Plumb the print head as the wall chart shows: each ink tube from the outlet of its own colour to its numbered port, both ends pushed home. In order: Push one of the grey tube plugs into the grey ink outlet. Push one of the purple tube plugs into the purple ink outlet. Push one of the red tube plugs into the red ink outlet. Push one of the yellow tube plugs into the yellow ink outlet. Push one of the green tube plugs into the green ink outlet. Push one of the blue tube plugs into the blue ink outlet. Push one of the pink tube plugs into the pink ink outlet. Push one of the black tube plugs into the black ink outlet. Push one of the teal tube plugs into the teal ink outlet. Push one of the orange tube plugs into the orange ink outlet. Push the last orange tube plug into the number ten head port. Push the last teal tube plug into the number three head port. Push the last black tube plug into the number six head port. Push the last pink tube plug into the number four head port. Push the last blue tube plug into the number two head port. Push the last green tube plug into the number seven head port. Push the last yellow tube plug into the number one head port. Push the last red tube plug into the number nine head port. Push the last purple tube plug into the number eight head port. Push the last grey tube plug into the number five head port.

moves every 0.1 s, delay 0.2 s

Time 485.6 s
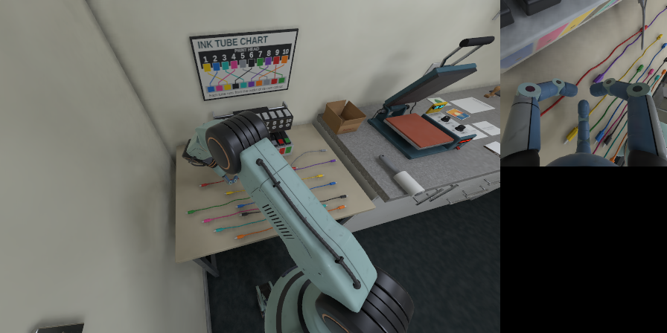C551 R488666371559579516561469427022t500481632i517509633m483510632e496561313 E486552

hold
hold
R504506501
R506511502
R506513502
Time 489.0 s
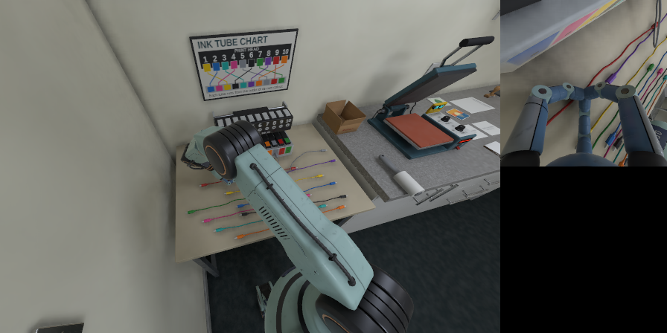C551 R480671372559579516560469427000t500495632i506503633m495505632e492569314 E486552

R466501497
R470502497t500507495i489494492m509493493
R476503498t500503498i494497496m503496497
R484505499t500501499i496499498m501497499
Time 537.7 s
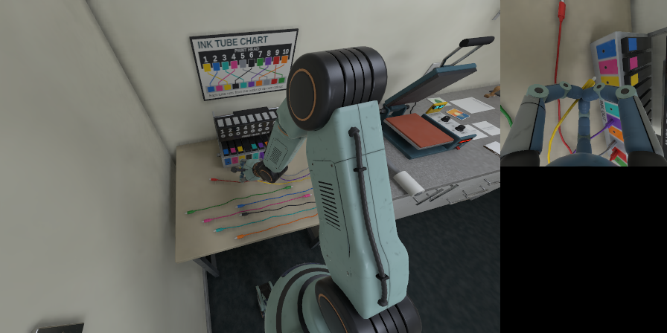C551 R496660372460573556550466580001t500491633i504503630m491506633e530533311 E486552

R500506511502519501500
R499506510502517500500
R499505509502514500500
R499504509501511500500
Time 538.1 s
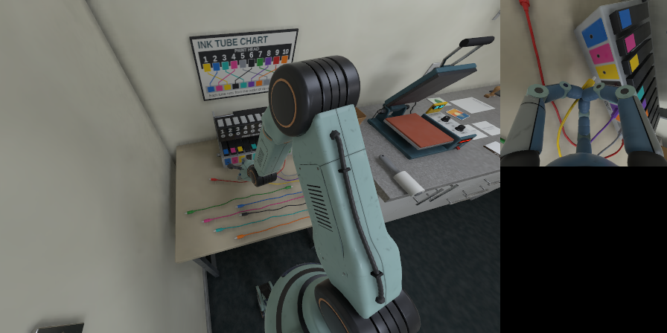C551 R496663376476571566570465563001t500490633i504503631m492506633e524536312 E486552

R498504511501508500500t500509494i492495494m511493491
R497504511501504500500
R498503507
R500501503
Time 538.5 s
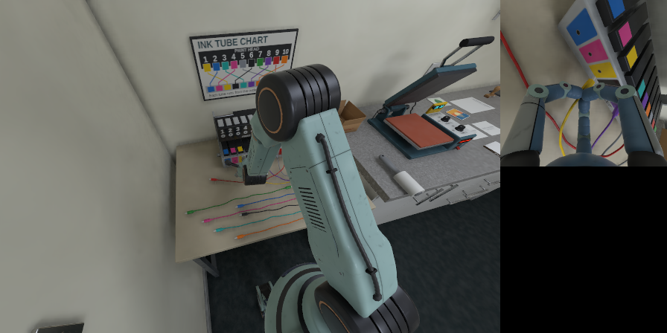C551 R496665381484570569577465554001t500490633i504503631m492506633e520539313 E486552

R500500501
hold
hold
R500499502500501500500
R500499503
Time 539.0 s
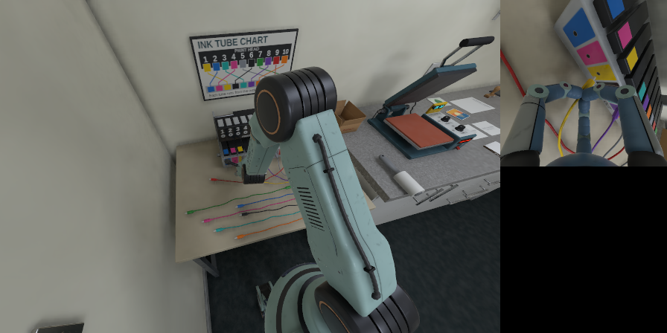C551 R495665382484570569577464553001t500490633i504503631m492506633e520540314 E486552

R499499503
R499500503
R499500504
R499500506
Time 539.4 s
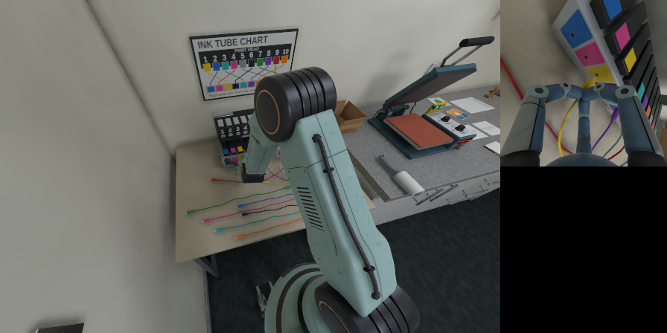C551 R495665383485570570577464553001t500490633i504503631m492506633e520540314 E486552

R498500507
R498500508
R498500509t500510493i491494493m513492490
R497500510t500511492i489494491m514491488
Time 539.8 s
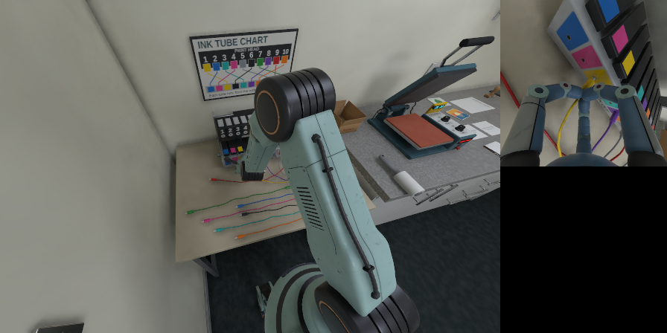C551 R495665385485570569577465553001t500490633i504503631m492506633e520541315 E486552

R497500511t500512491i488493490m515490487
R497500512
R498500509
Rm516491487
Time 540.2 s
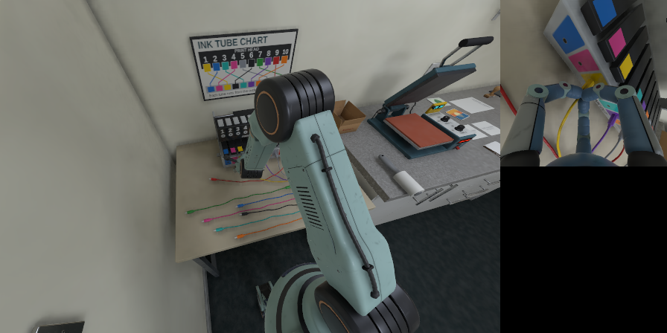C551 R494665388485571569577465553001t500490633i504502630m491505633e520541316 E486552

R498500505
R499500501
R500500499
R500500498
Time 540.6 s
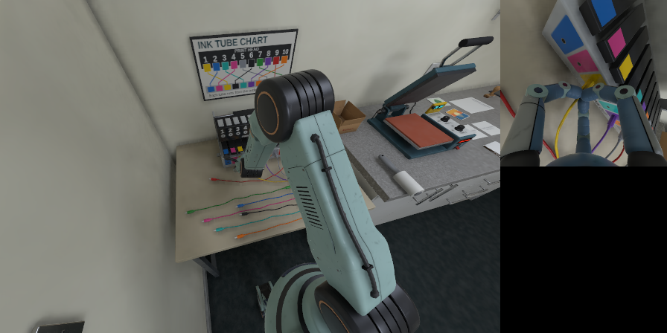C551 R494665387485570569577465553001t500490633i504502631m491505634e520541315 E486552

R501500498
R501500498t500509494i492495494m512493491
Rt500510493i491495492m513492489
Rt500512492i489494491m514491488
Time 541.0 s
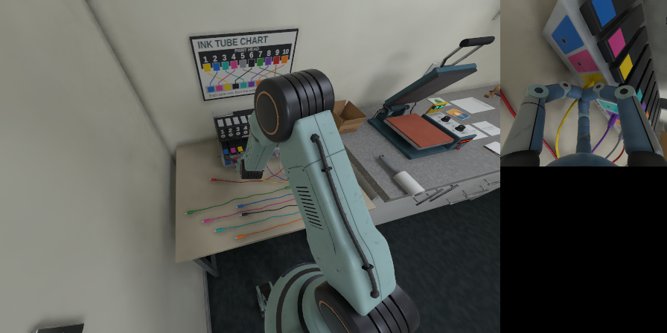C551 R494665387485570570577464553000t500490633i504502631m492505634e520541315 E486552

Rt500513491i488493489m516490486
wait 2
Rt500511491i489493490m514491487
Rt500505495i497498496m507495493
Rt500497498i505503500m499500497
Rt500495499i508505501m496501499
Rt500494500i508504502m495502499
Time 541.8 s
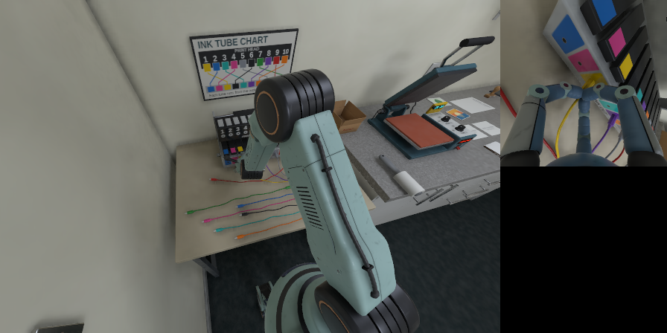C551 R494665387485570570577465553001t500491633i505503631m492506634e520541315 E486552

hold
Rt500499500m498501500
hold
hold
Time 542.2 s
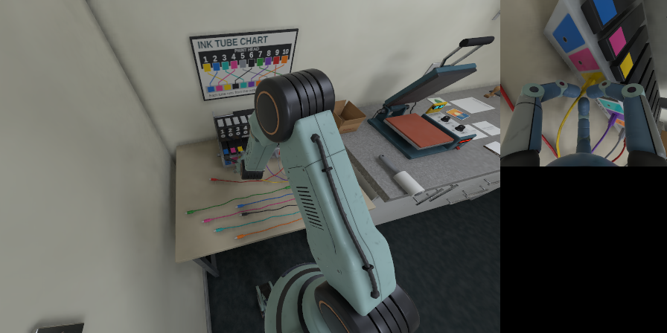C551 R495665386485570570577465553013t500485633i513507633m487508632e520541315 E486552

hold
R501492496t500498500i502501500m498501500
R502485492t500494500i505503500m495503500
R506480487500503500500
R510479484499507500500t500495500i505503500m496502500
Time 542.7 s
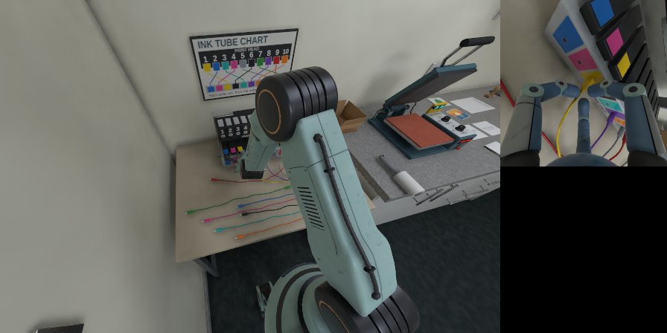C551 R495662384485570570577465553017t500483633i514508633m486508632e521538312 E486552

R514484485499512500500m497501500
R516491487499516499500
R518496489498518499500
R518498490498518500500
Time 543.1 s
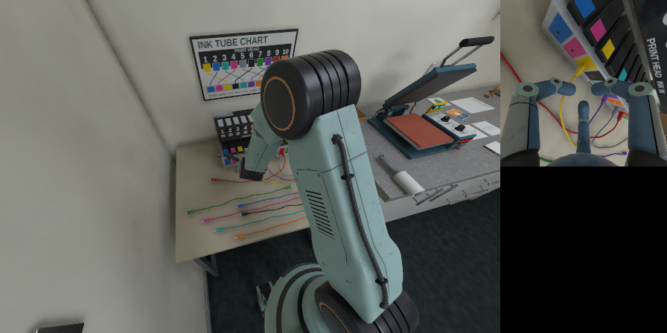C551 R502655377499571570586465537027t500478633i519511633m481510632e522531306 E486552

R519500489498519500500
R519501489498519500500
R519502490498518500500
R519502490499518499500
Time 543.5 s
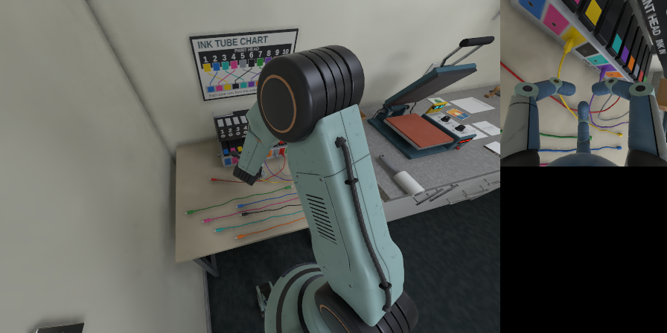C551 R510654373515573566593467516028t500478633i519511633m481511632e521530303 E486552

R519502489499518500500
R518502490498518500500
R519503490498518500500
R519503490499518500500
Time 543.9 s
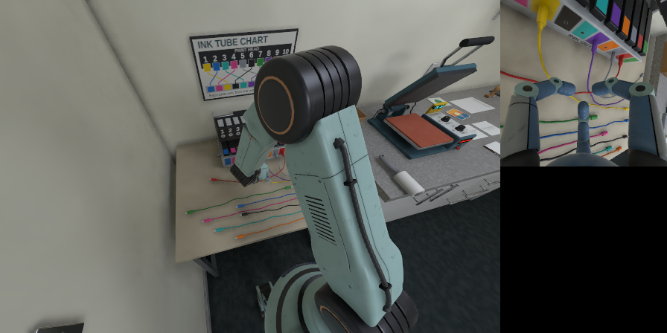C551 R520655368534575557594467488028t500478633i519511633m481511632e520530303 E486552

R519503490499518501500
R519503489499518501500
R519503489499518501500
R519503490499518501500
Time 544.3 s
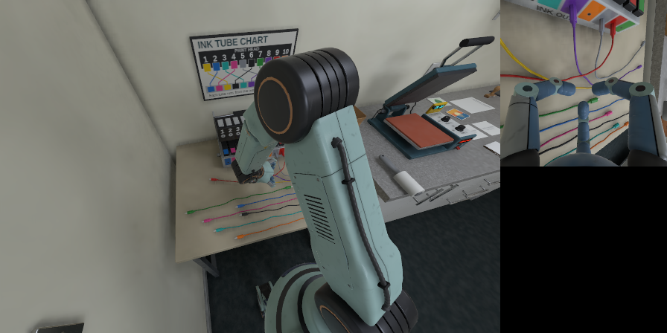C551 R528657363545576547589468466028t500478633i519511633m481511632e520531304 E486552

R518504491498518501500
R518506491498518501500
R517508491499517501500
R515509493500515500500
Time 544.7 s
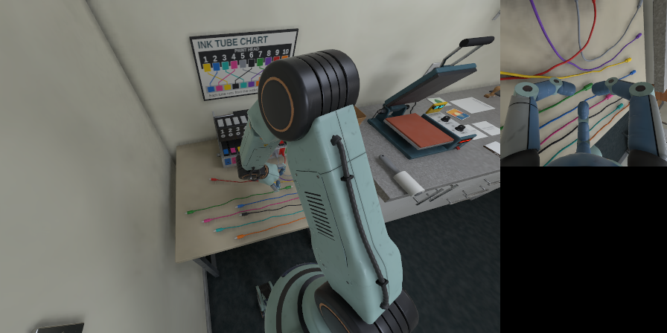C551 R536659358554578531577469444028t500478633i519511633m481511632e522532307 E486552

R513510495500513500500
R511512496499510501500
R508512498499507501500
R506511499500504500500
